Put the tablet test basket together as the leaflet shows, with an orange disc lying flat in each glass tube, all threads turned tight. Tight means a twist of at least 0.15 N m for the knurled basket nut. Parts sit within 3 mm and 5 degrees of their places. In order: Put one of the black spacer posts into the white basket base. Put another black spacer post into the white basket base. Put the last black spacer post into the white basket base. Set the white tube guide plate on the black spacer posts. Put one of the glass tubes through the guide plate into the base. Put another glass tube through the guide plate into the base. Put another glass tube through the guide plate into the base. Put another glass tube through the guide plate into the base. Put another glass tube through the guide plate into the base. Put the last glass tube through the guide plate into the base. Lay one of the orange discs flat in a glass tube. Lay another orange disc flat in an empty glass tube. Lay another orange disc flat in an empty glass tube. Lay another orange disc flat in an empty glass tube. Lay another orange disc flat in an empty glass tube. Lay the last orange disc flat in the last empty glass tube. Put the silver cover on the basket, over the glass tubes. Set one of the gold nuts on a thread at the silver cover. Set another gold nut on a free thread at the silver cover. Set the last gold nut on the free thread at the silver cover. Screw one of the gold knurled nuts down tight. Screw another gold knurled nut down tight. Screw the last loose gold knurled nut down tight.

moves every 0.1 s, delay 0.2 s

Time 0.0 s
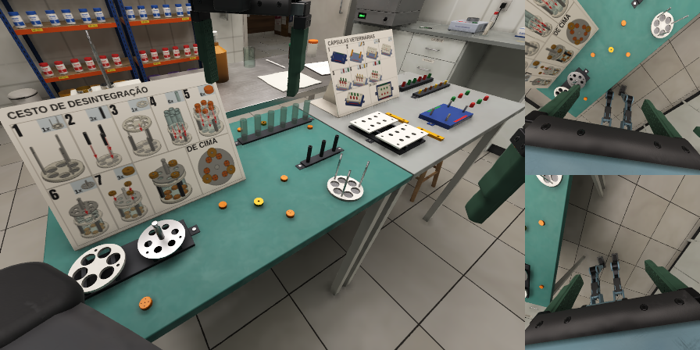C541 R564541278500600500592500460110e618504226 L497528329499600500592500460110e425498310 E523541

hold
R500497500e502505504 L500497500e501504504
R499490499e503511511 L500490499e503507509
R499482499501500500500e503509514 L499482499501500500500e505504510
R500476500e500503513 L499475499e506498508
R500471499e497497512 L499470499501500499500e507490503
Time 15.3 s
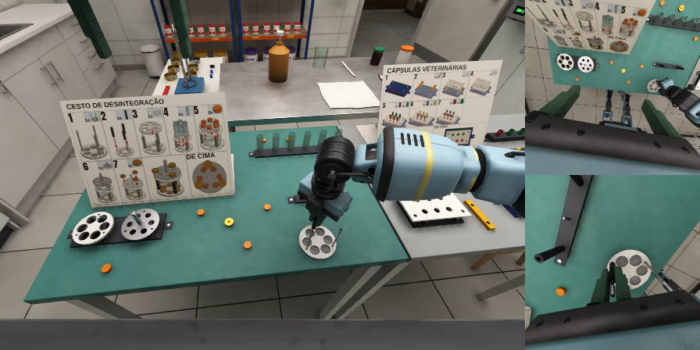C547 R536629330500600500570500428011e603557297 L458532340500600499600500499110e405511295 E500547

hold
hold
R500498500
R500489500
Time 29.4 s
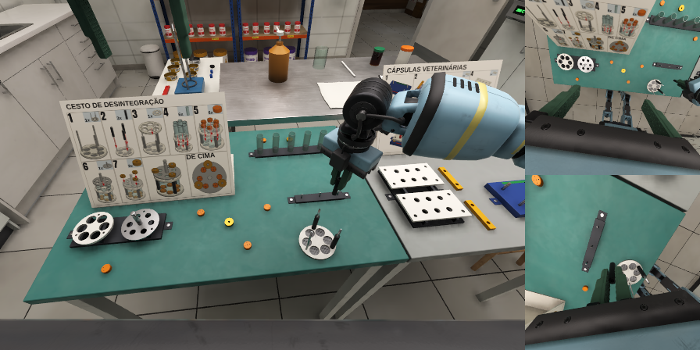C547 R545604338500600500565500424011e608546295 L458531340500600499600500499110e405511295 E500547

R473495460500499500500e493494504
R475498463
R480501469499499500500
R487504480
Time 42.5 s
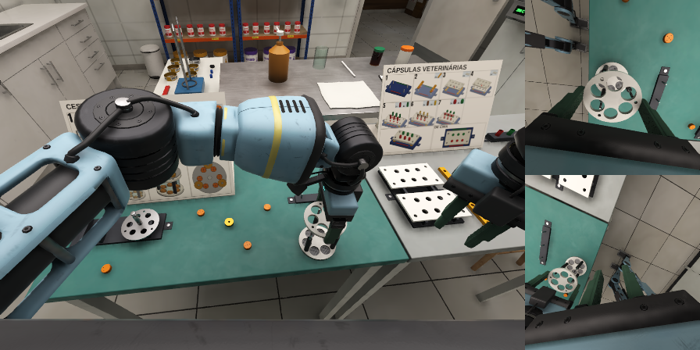C547 R577582295500600500567500426034e641539254 L536614319500600500502500600094e461543306 E500547

L500507500
L500506500
L500504500
hold
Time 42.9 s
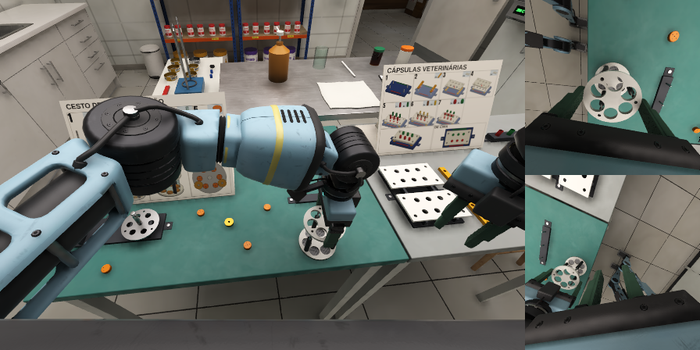C547 R577582295500600500567500426034e641539254 L536617319500600500502500600094e462546306 E500547

hold
hold
L500505500
L500510500
L500513500
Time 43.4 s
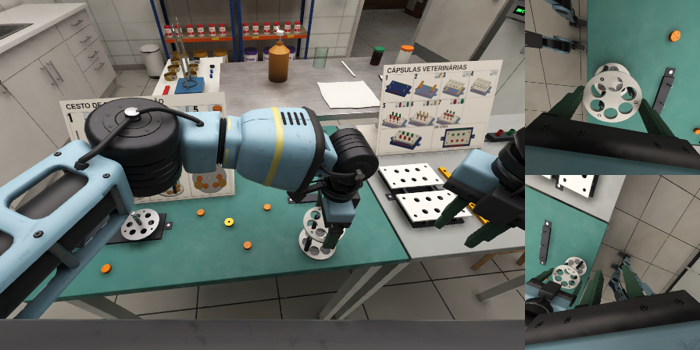C547 R577582295500600500567500426034e641539254 L536618319500600500502500600094e462546306 E500547

L500513500
L500510500
L500506500
hold
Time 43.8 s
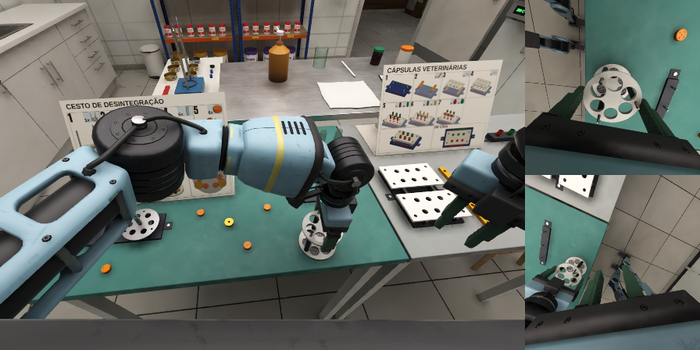C547 R577582295500600500567500426034e641539254 L536623319500600500502500600094e462549305 E500547

hold
L499501500500500500516
hold
hold
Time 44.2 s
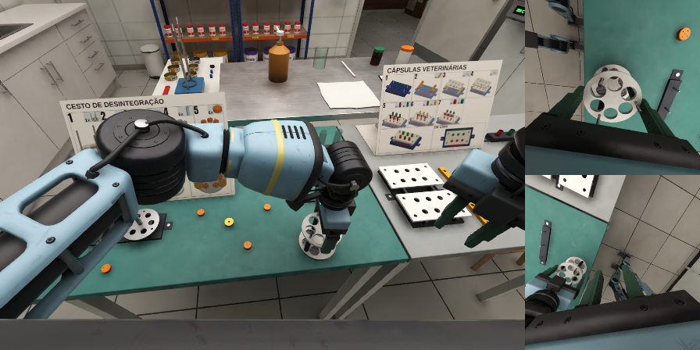C547 R577582295500600500567500426034e641539254 L537624319500600501502499600094e462550305 E500547

hold
L501499500
L501493500
L500485500
L499477500
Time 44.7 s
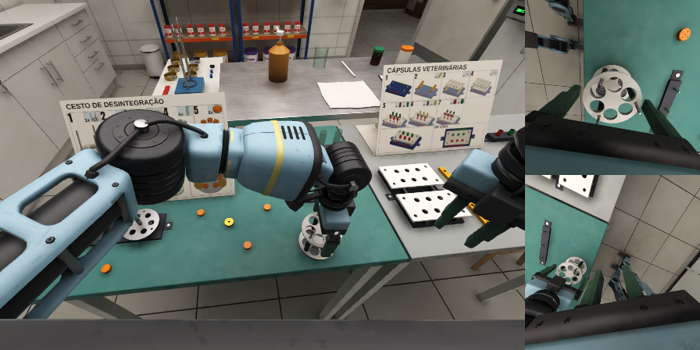C547 R577582295500600500567500426034e641539254 L536624319500600501502499600110e462550305 E500547

L500473500
L500469500
L500470499
L500476500
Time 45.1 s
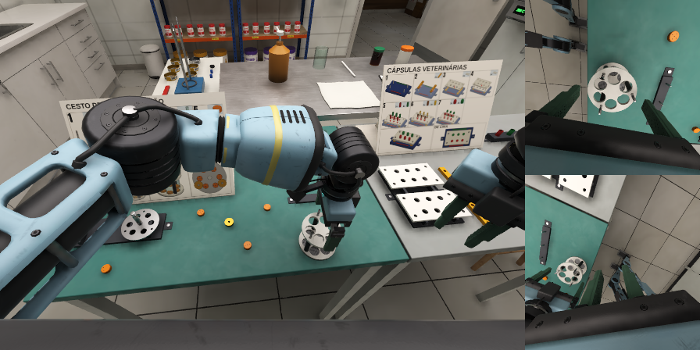C547 R577582295500600500567500426034e641539254 L536615319500600501502499600110e461545306 E500547

L500485500
L500493500
hold
hold
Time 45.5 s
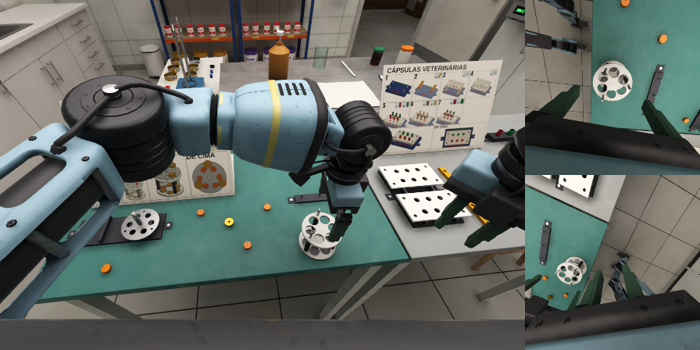C547 R577582295500600500567500426034e641539254 L536605319500600500502500600110e460539306 E500547

L500500500 B501500501
B509500510
B523500527
B538501544
B548502556
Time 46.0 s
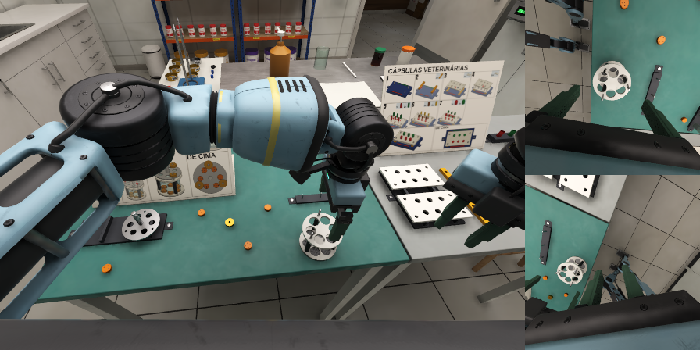C547 R577582295500600501567501426034e641539255 L536604319500600501502499600110e460539307 E500547

B553502561
B550502558
B541501548
B528500533
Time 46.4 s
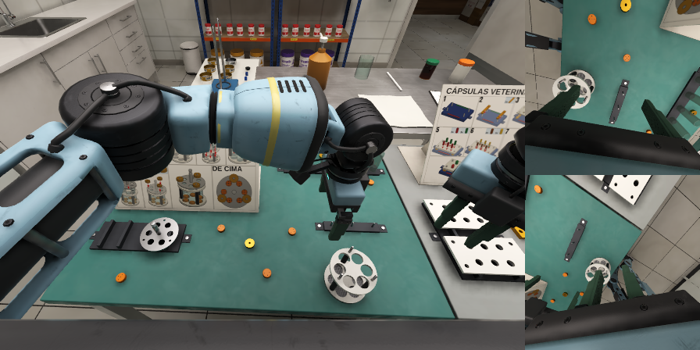C547 R577582295500600500567500426034e641539253 L536605319500600500502500600110e460539305 E500547

B512500515
hold
hold
hold
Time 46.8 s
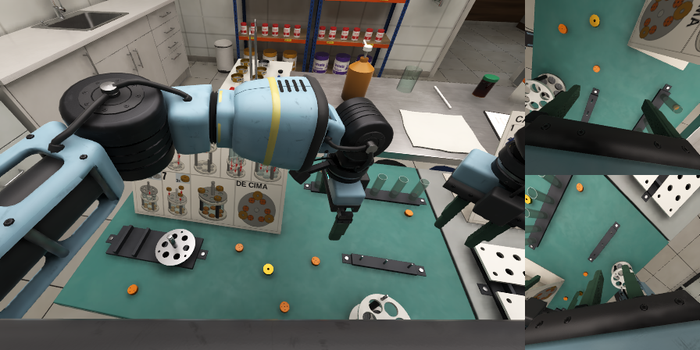C547 R577582294500600500567500426034e641539252 L536605318500600500502500600110e460539304 E500547

hold
hold
L500500501
hold
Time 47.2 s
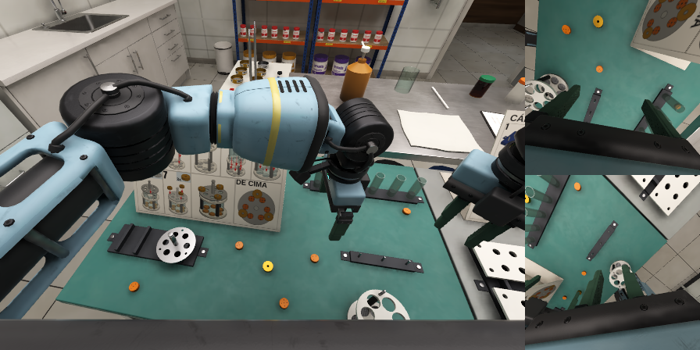C547 R577582295500600500567500426034e641539254 L536604319500600500502500600110e460539306 E500547

hold
hold
R495505510500499500503 L490500499
R489510521500498500500 L478500497
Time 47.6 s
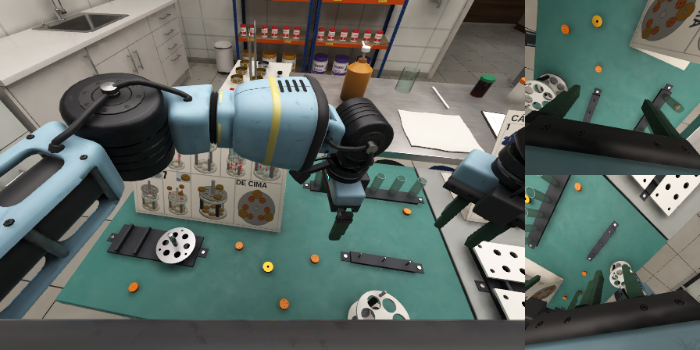C547 R577582295500600500567500426034e641539254 L536604319500600500502500600110e460539306 E500547

R483514532500497500500 L465501497
R480517539500497500500 L456502497
R479519542500497500500 L452501498
R479520542500496500500e476504536 L452501499
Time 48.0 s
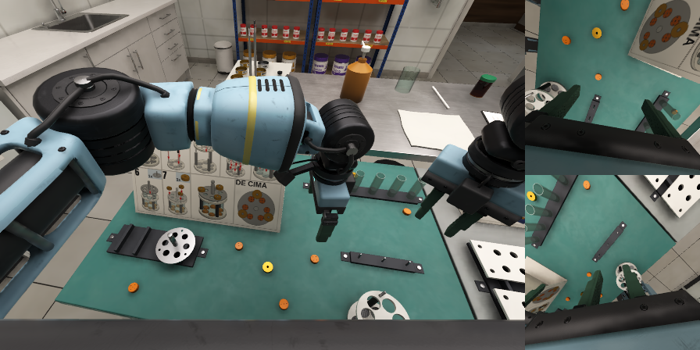C547 R573585303500600500569500428037e637540262 L528604318500600501502499600110e451538308 E500547

R478519542501496500500e475503534 L453501502
R479519542501496500500 L453501505
R479520542501496500500 L454501508499500500500
R478519543501496500500 L457500509
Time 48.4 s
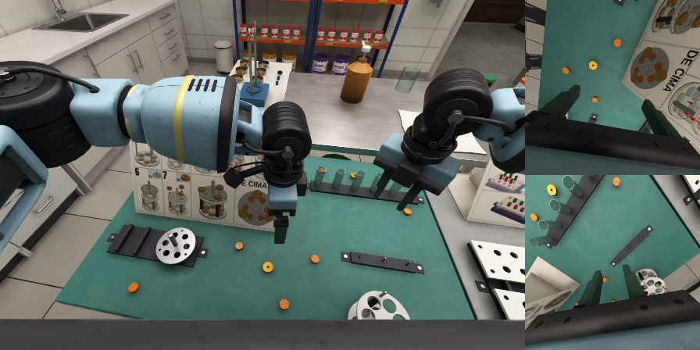C547 R564594322500600500573500431037e627542278 L507605318500600501502499600110e430536309 E500547

R478519543501497500500 L467501508
R479519543500497500500 L478501506e483497494
R480519543501496500500 L490501503
R480519542501496500500
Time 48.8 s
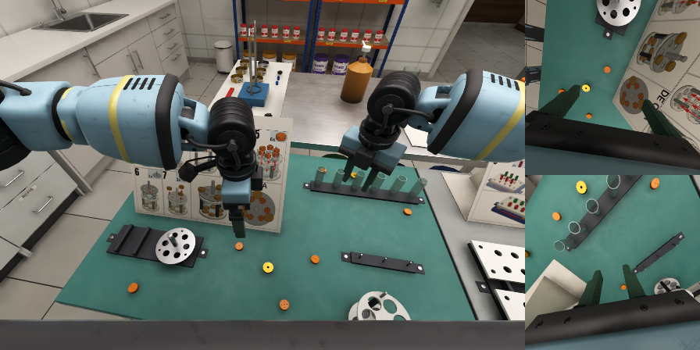C547 R554602340500600499576500435037e614546291 L489605322501600500502500600110e413537305 E500547

R481518537501497500500
R484513530501497500500
R490508520
R495505511
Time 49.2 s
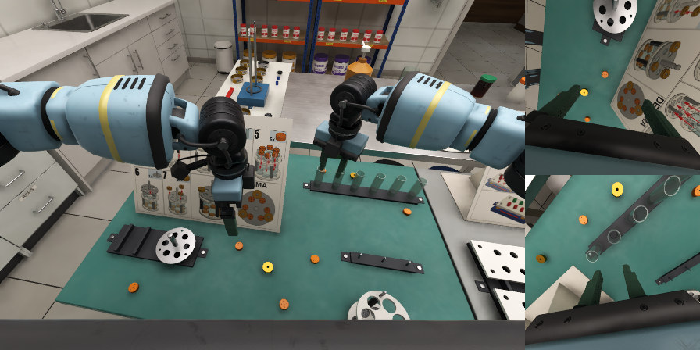C547 R546611358500600499580500439037e596550301 L486606323500600500502500600110e411536305 E500547

R498502507
R499501504
R499501502
hold
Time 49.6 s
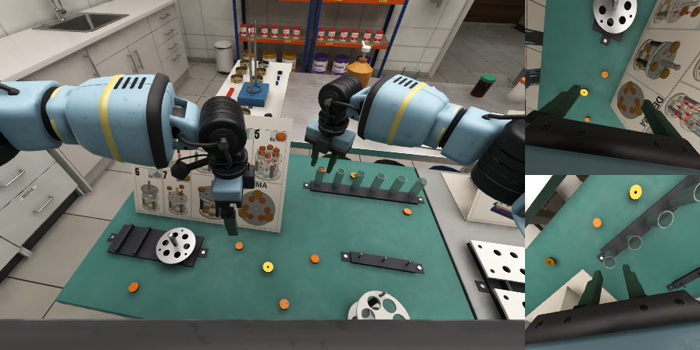C547 R543614365500600500581500441037e589552304 L486606323500600500502500600110e411536305 E500547

hold
hold
hold
R502503503
R504506505
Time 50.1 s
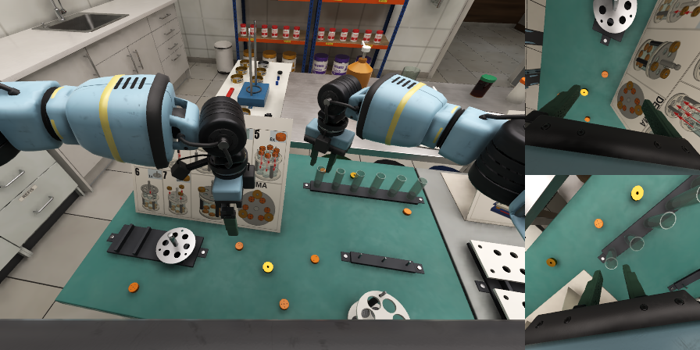C547 R542614365500600500581500441037e589552304 L486606323500600500502500600110e411536305 E500547

R504510505
R503511504
R502509502
R500505501
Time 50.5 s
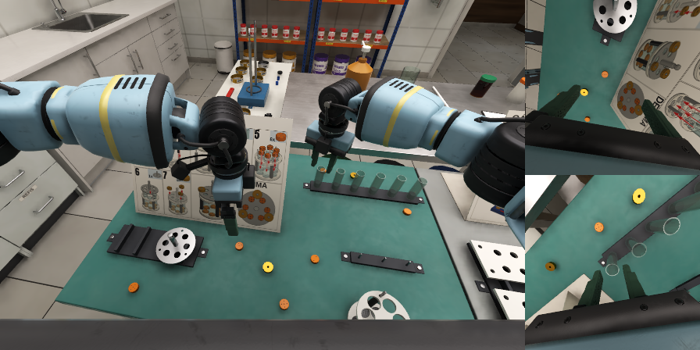C547 R544617367500600500581500441037e588553304 L486606323500600500502500600110e411536305 E500547

hold
R500501499
hold
hold
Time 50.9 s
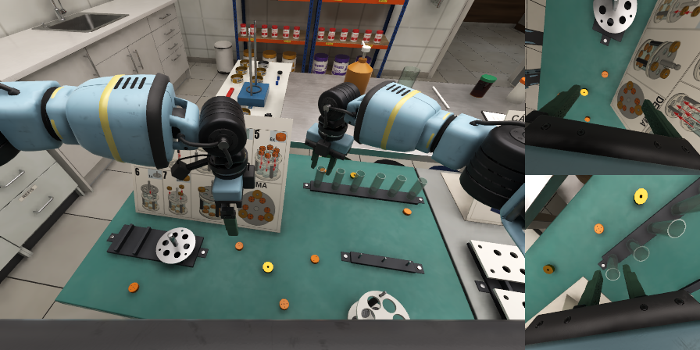C547 R544619367500600500581500441037e587555304 L486606323500600500502500600110e411536305 E500547

R500500500500499500463
hold
R500500500500500500500
hold
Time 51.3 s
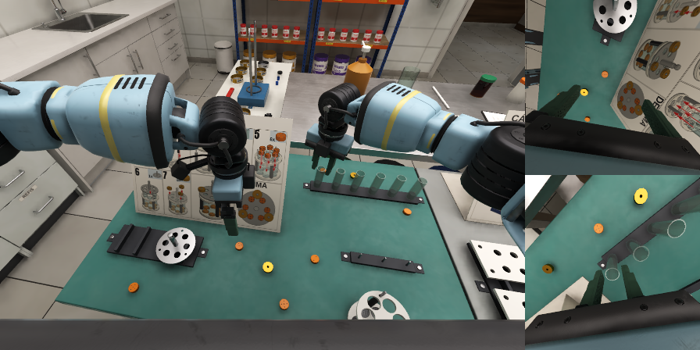C547 R544619367500600500581500441026e587555304 L486606323500600500502500600110e411536305 E500547

R500499500
R500494500
R500488501
R500481501
R500477498
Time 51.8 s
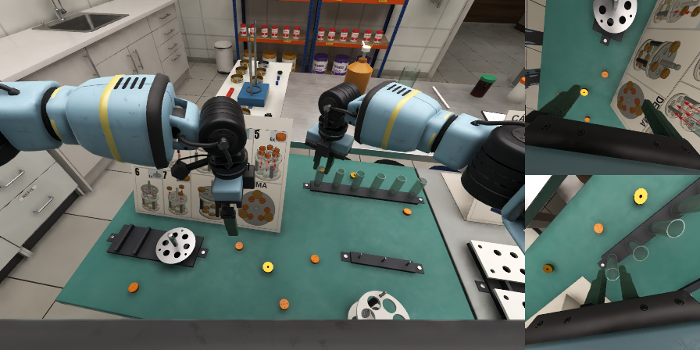C547 R544618367500600500581500441023e588554304 L486606323500600500502500600110e411536305 E500547

R502478490
R506483481
R509489469
R511495459
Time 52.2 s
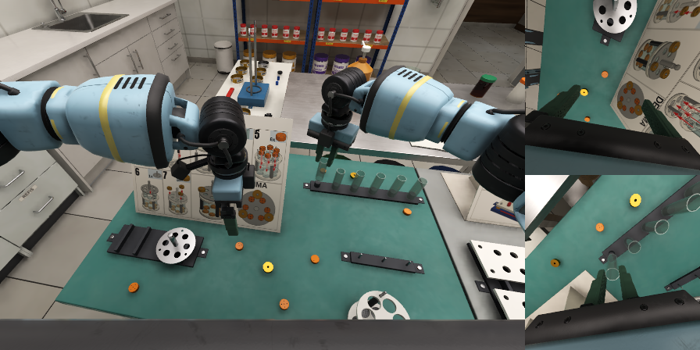C547 R544609366500600500581500441023e590550304 L486606323500600500502500600110e411536305 E500547

R511497456
R511497459e531495482
R508498469
R505499480
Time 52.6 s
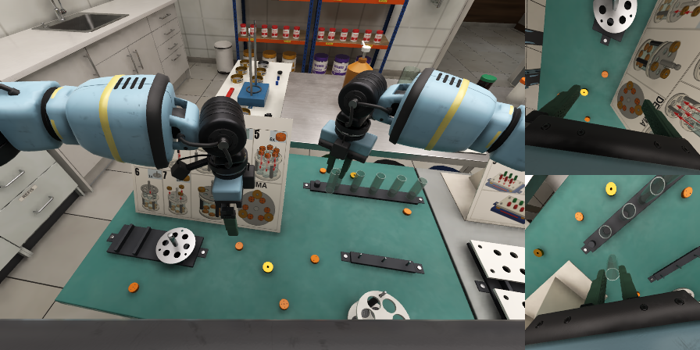C547 R549606349500600501581500441023e605548297 L486606323500600500502500600110e411536305 E500547

R502501490
R501501497
hold
hold
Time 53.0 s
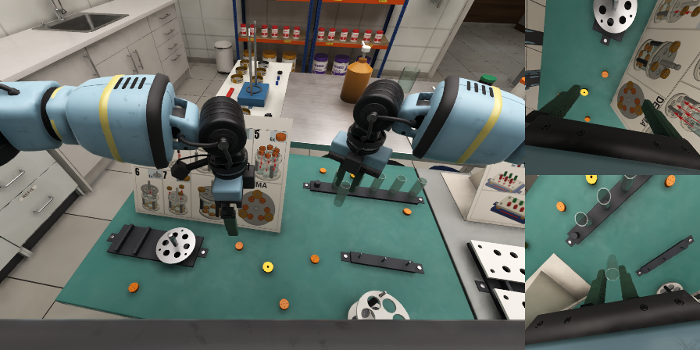C547 R551605340500600500581500441023e612547293 L486606323500600500502500600110e411536305 E500547

B498499502
B494495509
B489489519
B483483530
B478477539
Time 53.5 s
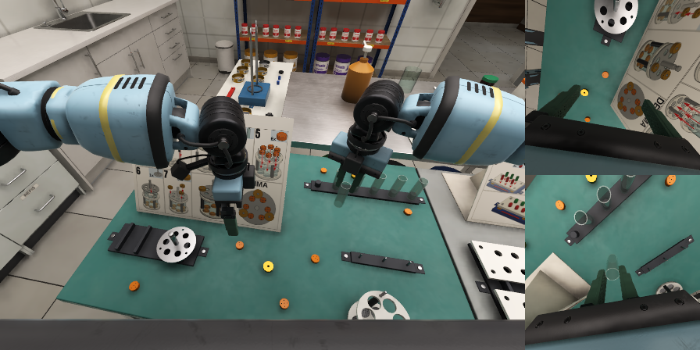C547 R551606339500600500581500441023e613547292 L486606323500600500502500600110e412536304 E500547

B473472546
B470468553
B467466557
B466464561
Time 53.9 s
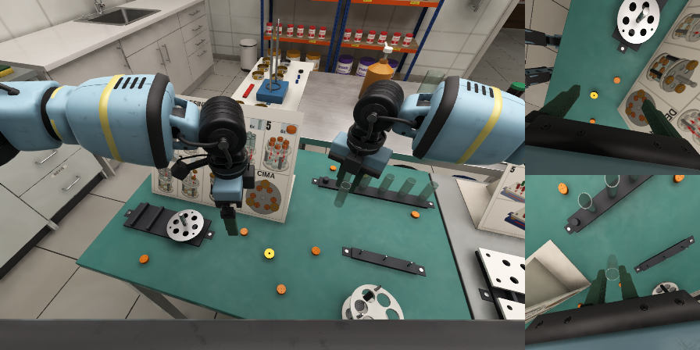C547 R551606339500600500581500441023e612547292 L486606323500600500502500600110e412536305 E500547

B465463563
B465463563
B466464560
B468466556
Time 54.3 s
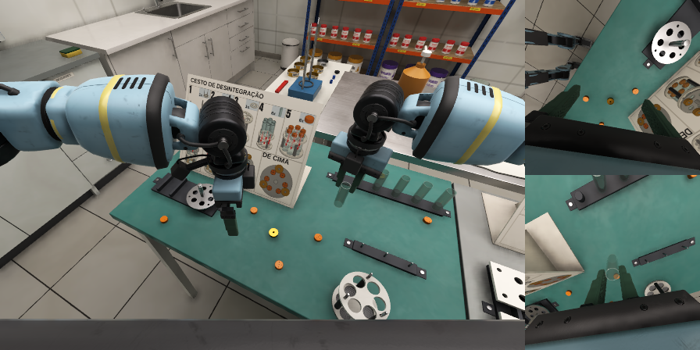C547 R551605339500600500581500441023e612547293 L486606323500600500502500600110e411536305 E500547

B472470550
B476474544
B479479537
R499500501 B484485527
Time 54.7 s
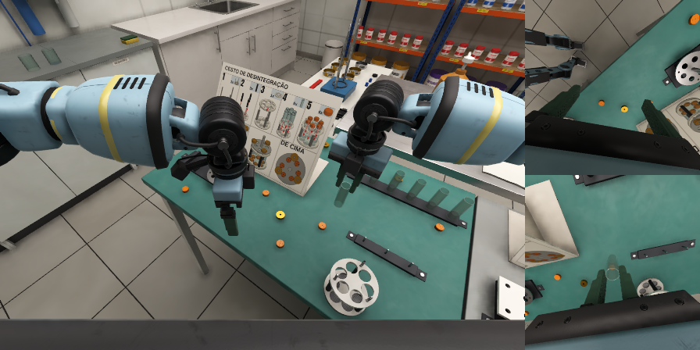C547 R551605340500600500581500441023e612547293 L486605323500600500502500600110e411536306 E500547

B490490517
B496496507
hold
hold
